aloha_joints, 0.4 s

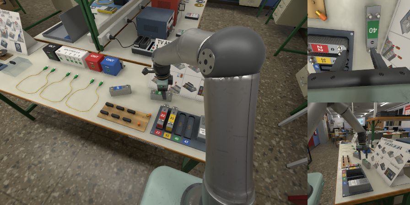R joints -29 31 8 99 -15 55 125, 478 273 110, 3 -15 -99, 98 17 0, 55. Torso joints 534. Camera 2 174 676, 56 19 -81, 33 -94 0
[-0.513, 0.544, 0.139, 1.720, -0.254, 0.966, 2.183, 0.50, 0.534]

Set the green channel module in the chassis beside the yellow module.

[-0.433, 0.626, 0.191, 1.603, -0.144, 0.922, 2.078, 0.46, 0.534]
